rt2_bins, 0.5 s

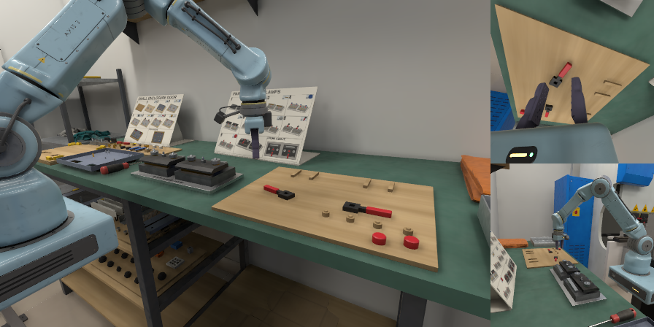R 487 -282 118, 1 0 -100, 85 53 1, 38. Base. Camera -61 -630 267, 79 55 -28, 56 -83 -6

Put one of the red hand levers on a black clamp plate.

0 131 81 122 128 128 1 120 128 128 128
